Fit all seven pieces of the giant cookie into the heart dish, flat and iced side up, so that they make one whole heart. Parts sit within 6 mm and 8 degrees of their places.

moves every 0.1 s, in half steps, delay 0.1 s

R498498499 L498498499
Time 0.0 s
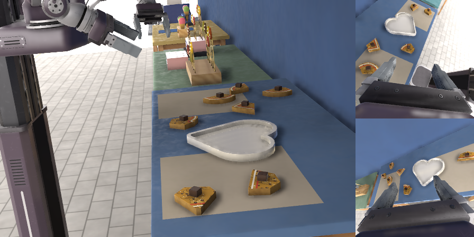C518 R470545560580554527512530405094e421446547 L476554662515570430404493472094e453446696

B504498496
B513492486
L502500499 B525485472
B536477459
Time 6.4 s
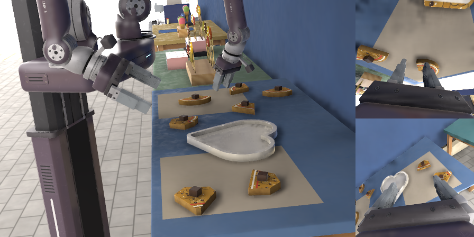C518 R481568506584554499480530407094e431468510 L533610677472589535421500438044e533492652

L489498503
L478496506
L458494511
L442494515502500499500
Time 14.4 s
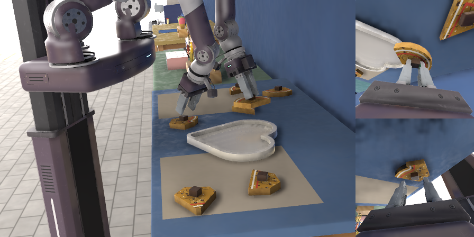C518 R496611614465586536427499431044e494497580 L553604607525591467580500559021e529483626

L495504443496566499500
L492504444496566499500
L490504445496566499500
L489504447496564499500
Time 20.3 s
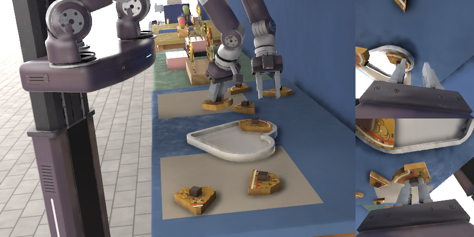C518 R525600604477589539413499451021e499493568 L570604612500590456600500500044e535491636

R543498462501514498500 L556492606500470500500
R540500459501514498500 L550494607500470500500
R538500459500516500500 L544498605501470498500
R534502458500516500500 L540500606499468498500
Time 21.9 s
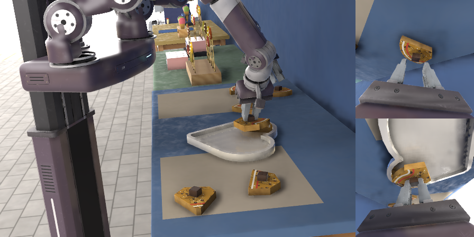C518 R544608573491587549401500483021e506504544 L589613687536585461574500568044e526516680

R498498499500500500500
hold
hold
hold
R498502499
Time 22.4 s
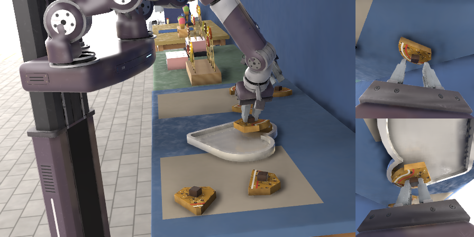C518 R544608573491587549401500483021e506504544 L589613687537585462573499568044e526516680

R499508498
R497510497502498501500
R496510499
R498508499
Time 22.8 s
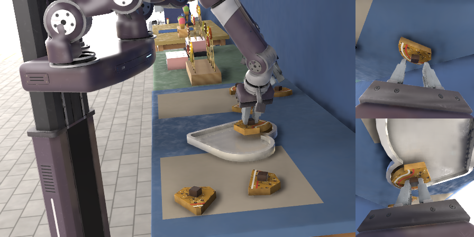C518 R544611573491587549402499482021e506506544 L589613687537585462573499568044e526516680

R498510499
R498510499
R501508498
R501508498
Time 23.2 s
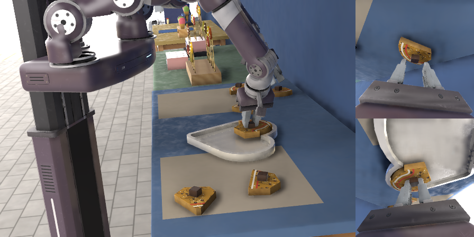C518 R544613573490587549402499482021e507509544 L589613687537585462573499568044e526516680

R501508498
R498508499
hold
hold
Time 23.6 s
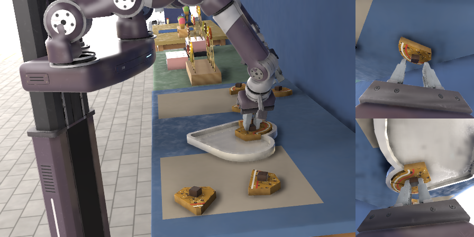C518 R544615573491587549402499482021e507510544 L589613687537585462573499568044e526516680

R498498499500500500523
hold
hold
hold
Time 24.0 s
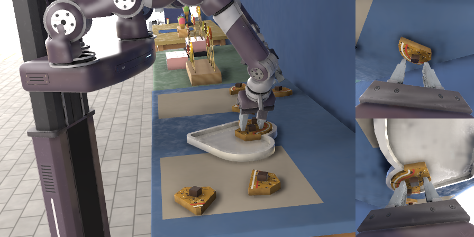C518 R545615573490587549402499482044e507510544 L589613687537585462573499568044e526516680

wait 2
R496494499
R496484499
R498472499
R505460512498502499500
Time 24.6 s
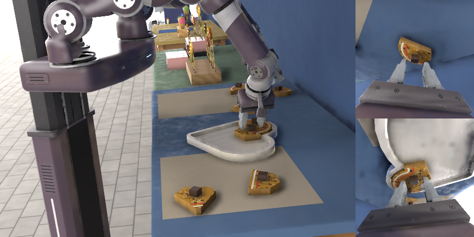C518 R545612573491587549402499482044e507508544 L589613687537585462573499568044e526516680

R512454530498506499500
R526462559498512499500
R536478589498518499500
R541488610498524499500
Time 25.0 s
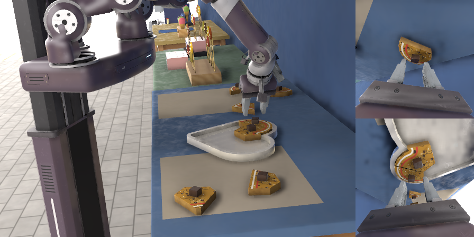C518 R550605584495588548400499491044e506504552 L589613687537585462573499568044e526516680

R542490621498528499500
R531494622500530500500
R519496619501530498500
R509498612503530497500
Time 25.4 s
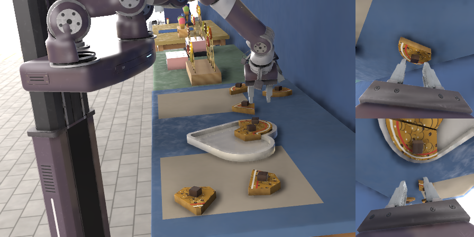C518 R558604610504588547401499511044e504509567 L589613687537585462573499568044e526516680

R498502607505530497500
R485506600507532498500
R475510593507530498500
R468518580507528496500
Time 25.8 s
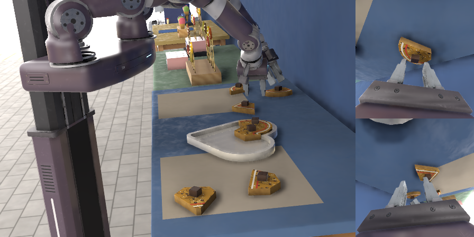C518 R556606631516587547405499532044e499511580 L589613687537585462573499568044e527516680

R463526567507524496500
R467530545507518496500
R477530525505512497500
R487520509
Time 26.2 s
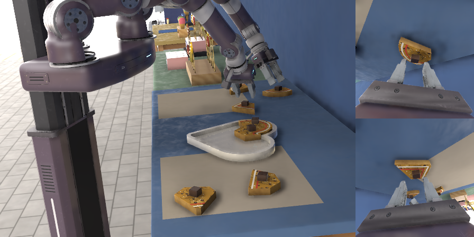C518 R550612642524584548411500545044e495513587 L589613687537585462573499568044e527516680

hold
hold
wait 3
R494498498
hold
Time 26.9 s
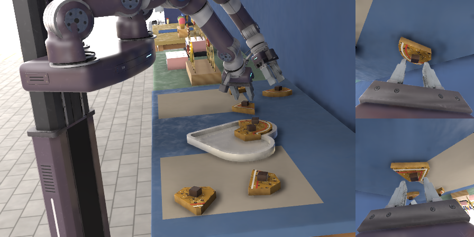C518 R550613643525584548411500546044e495514588 L589613687537585462573499568044e527516680

hold
hold
R498506501
R500516506
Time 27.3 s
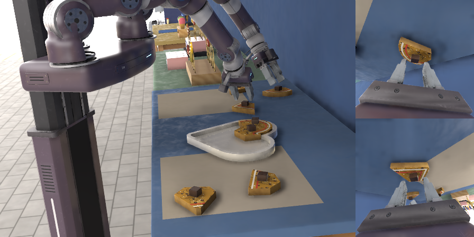C518 R550613643525584548411500546044e495515588 L589613687537585462573499568044e527516680

R502522509
R502520509
R499512504
hold
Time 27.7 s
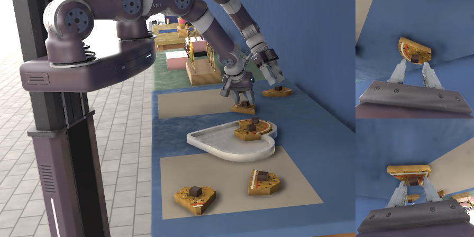C518 R551618645524584548411500545044e495520589 L589613687537585462573499568044e527516680

hold
R497496497500500500475
hold
hold
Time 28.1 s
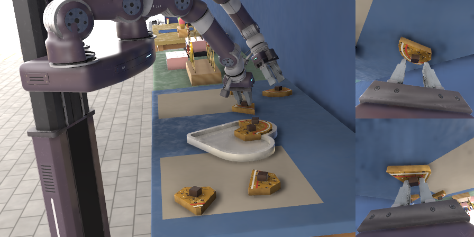C518 R551618645524584548411500545021e495520589 L589613687537585462573499568044e527516680

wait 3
R496486499
R497470497
R492446485500502500500
R483428471
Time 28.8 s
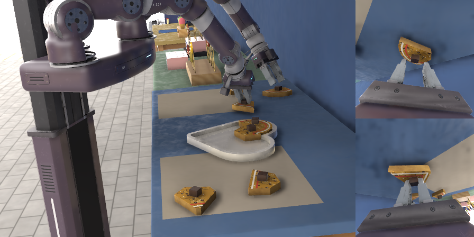C518 R551614645524584548411500546021e495514588 L589613687537585461573499568044e527516680

R469428448500506500500
R458444426500508500500
R450464410500510500500e488422461 Le501506498
R444480400500512500500
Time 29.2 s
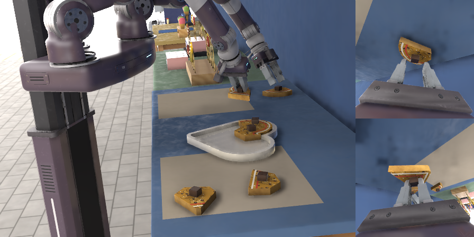C518 R545601633527584547413500550021e492496582 L589613687537585461573499568044e526516680

R441492395499512502500
R441496397499512502500
R443500397500512500500
R443504397498512499500
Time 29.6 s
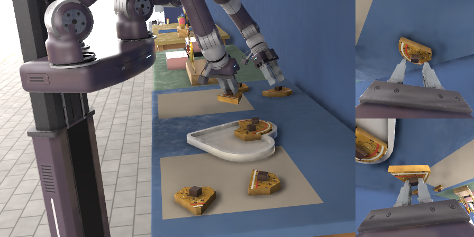C518 R534599612531584545418500558021e487487571 L589613687537585461573499568044e526516680

R443508397498512501500
R443510397499512502500
R445512396500512500500
R446514400498510499500
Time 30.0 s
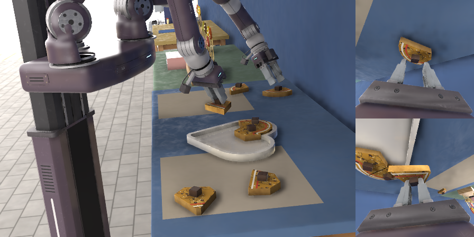C518 R522600591535584542424499565021e485485560 L589613687537585461573499568044e526516680

R453528415498510499500
R463542432500508500500
R475544456
R485534477498502499500
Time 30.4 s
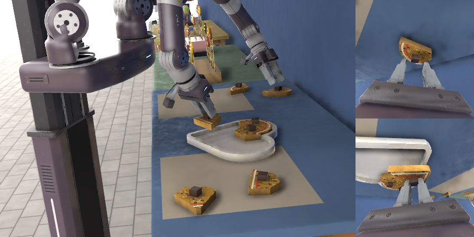C518 R513607575538584540428500569021e486491550 L589613687537585461573499568044e526516680

R492518490498502499500
hold
hold
hold
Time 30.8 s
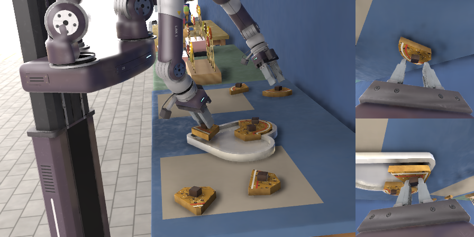C518 R512610573538584539428500570021e487493550 L589613687537585462573499568044e526516680

R498498499
hold
R500498500
R500498500
hold
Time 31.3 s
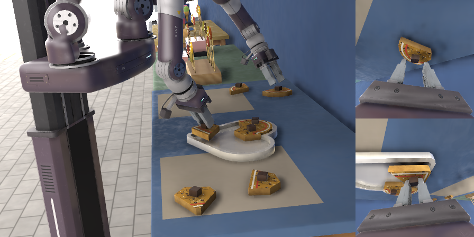C518 R513610574538584539428500570021e487493550 L589613687537585462573499568044e526516680

hold
R498500499 L499500498
R496502499 L501504496
R497502497 L502506494
R497502497 L502506494502500501500
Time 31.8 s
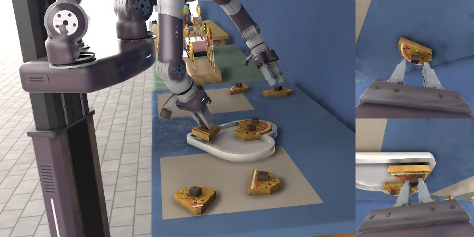C518 R513611574538584539428500570021e487494550 L589614687537585461573499568044e527517679

R496504499502500501500 L502506494
R496506499 L500506494
R498506499500500500500 L500508494
R496506499 L502508494
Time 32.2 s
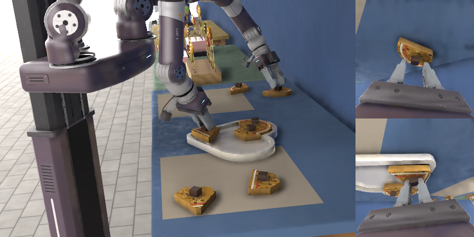C518 R513612574538584540428500570021e488495550 L590616686536585462573499568044e527519679

R496506499 L501508496500500500475
R496508499 L501504498
R494510498 L499500498
hold
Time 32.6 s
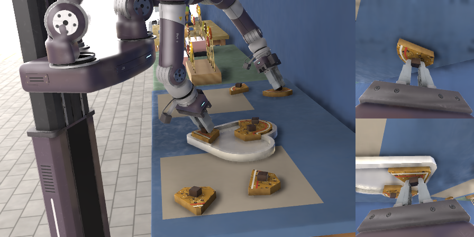C518 R512615574538584539428500570021e489497550 L591617685536585462573499568021e528521678

R496502499
hold
hold
R498500499500500500523 L496486499
R498498499 L497472497
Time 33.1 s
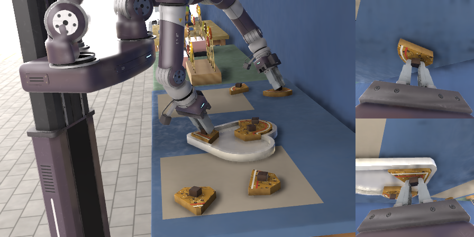C518 R512615574538584539428500570023e489497550 L591617685536585462573499568021e528520678

L495448486500496500500
R497494497 L490430468500492500500
R497484497 L482430443500484500500
R499472496 L476444419500476500500
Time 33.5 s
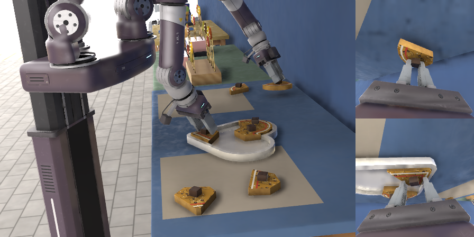C518 R512614574538584539428500570044e488496550 L590606681538585464570499571021e527504674

R508460488500498500500 L468464402500472500500
R519456476499496502500 L467478394498470499500
R537466454497494503500 L463486391498468501500
R552480431497492503500 L463488391499466502500
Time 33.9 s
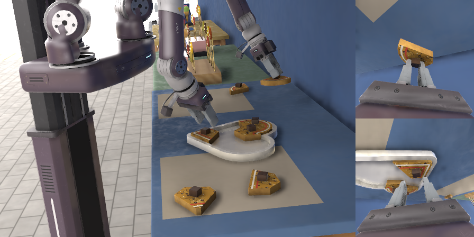C518 R515606570536584540427499568044e487488545 L584600660545585472554499584021e527489660

R561488411495488503500 L463490391499466502500
R564490401495486503500 L465492393500468500500
R561490398495486503500 L464492395500468500500
R556492401495488503500 L462494394498466499500
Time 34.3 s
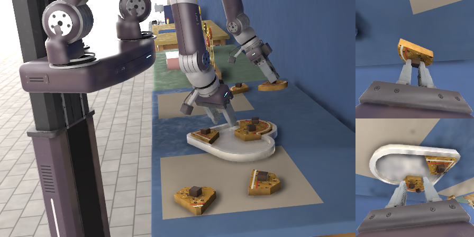C518 R528604551531586540421499562044e492488529 L576598637550585484532499595021e524483640

R547496403496488501500e511506466 L462496394498466499500e487490395
R538498405498486501500 L464498395500466500500
R531502403498486499500 L464498395500466500500
R524506403498486499500 L464500395498466499500
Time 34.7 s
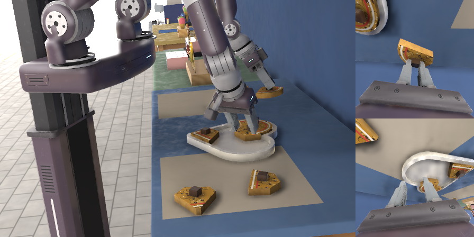C518 R537603533526587541417499555044e493490520 L570598617553585494511500599021e521482623

R517506407498486499500 L464502395498466499500
R510508409500486500500 L464506395500468500500
R503510412501486498500 L462506394500468500500
R496512416501488498500 L462508394498466499500
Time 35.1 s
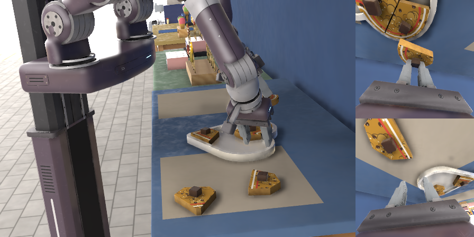C518 R541605513522588543411499546044e493498508 L562599595553585507487500599021e515483600

R491516425502488499500 L462508394498466499500
R488524437502490499500 L462508394498466499500
R489528456501494498500 L462508396498466501500
R492526475501496498500 L463510401498468501500
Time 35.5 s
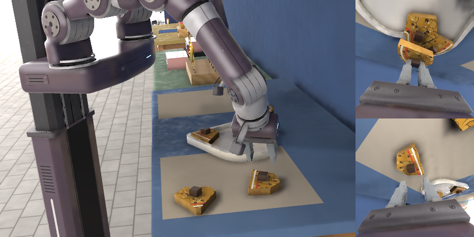C518 R539610495518586547407499537044e490511496 L554601568550584521461500592021e505490577

R496516491 L467518416498474501500
L472528434498478499500
L484532460498486499500
L491528481498494499500
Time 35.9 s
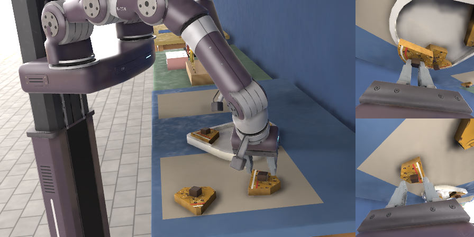C518 R539613492518586548407500536044e490514495 L547606551545584529445501583021e500501567

L497516495
hold
hold
hold
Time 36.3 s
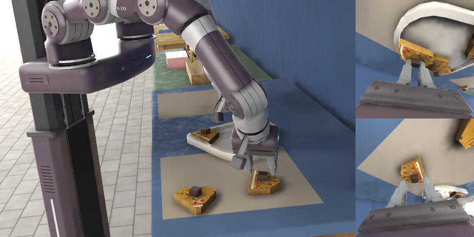C518 R539613493518586548407500536044e490514495 L547609549545585529444501583021e500503567

hold
L499498504
R499496504 L500498506
hold
L501496504500498500500
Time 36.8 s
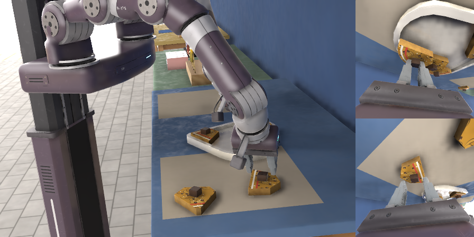C518 R539613493518586548407500536044e490514495 L547609550545585529444501583021e500503567

R499498504 L499498504
hold
hold
R499500504 L499498502
R500504508 L499500502
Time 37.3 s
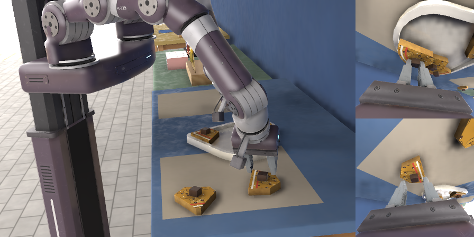C518 R539613493518586548407500536044e490514495 L547609550544585530443501582021e501503567

R500508508 L499504502
R500508508 L499508502
R500508508 L499508502
R500506508 L499508502
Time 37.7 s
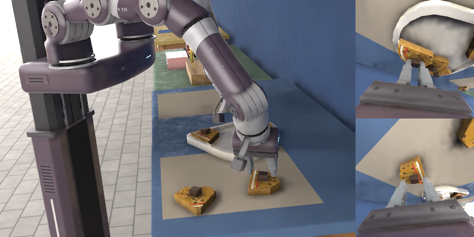C518 R539615494518586548407500536044e491515496 L547611550544585530443501582021e501505566

R500508508498500501500 L499508502
R500508508 L499510504
R500508508500500500475 L499510504
R500504506 L501510502
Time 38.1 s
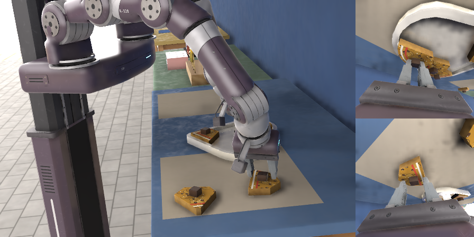C518 R540617495517587547407499536044e491517497 L547613550544585530443501582021e501507566

L501508502
L499504502500498500500
hold
hold
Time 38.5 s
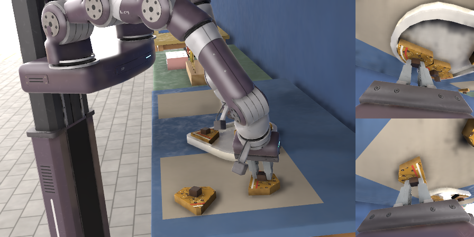C518 R540618496518586547407499536021e492517497 L548615550544585530442501582021e502508566

L499500504
hold
hold
R499486504 L499500504500500500523
R499472504
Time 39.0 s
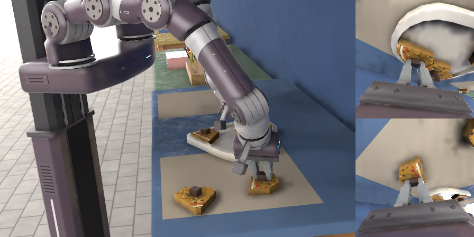C518 R540617496518586547407499536021e491517497 L548615550544585530442501582035e502508566

R497450510 L499498502
R497434518500504500500 L499494502
R495434532500508500500 L497482503
R494446544500510500500 L498472506
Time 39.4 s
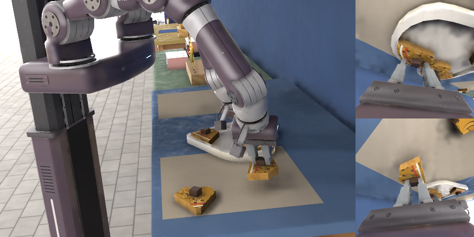C518 R540606499519586547408499539021e490504499 L548614550544585530442501582044e501507566

R492466552500512500500 L502464515498502499500
R493482558500514500500 L509462529498506501500
R492488560500516500500 L518470555499510502500
R494490561500516500500 L524482579499514502500
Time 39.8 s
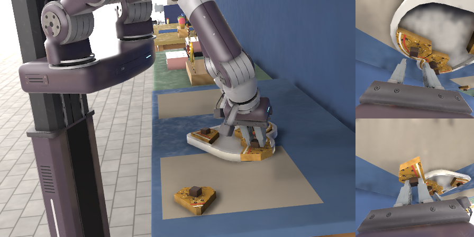C518 R538601510524587544412500548021e490494506 L550607556545585527446501584044e503498570

R492490560502514501500 L529490601499518504500
R492490560502514501500 L529490616499522504500
R492490560500516500500 L528490619499522504500
R493492558500516500500 L524490618499522504500
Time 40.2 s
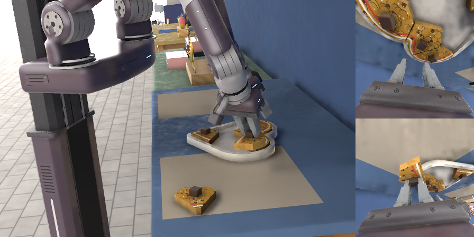C518 R537600522529586541419500558021e490489513 L556605578546587520459501591044e512490584

R491492558500514500500 L521490620499522502500
R490494559500514500500 L518490619499522502500
R490496559500514500500 L516492618499522502500
R492496560500516500500 L514494618500524500500
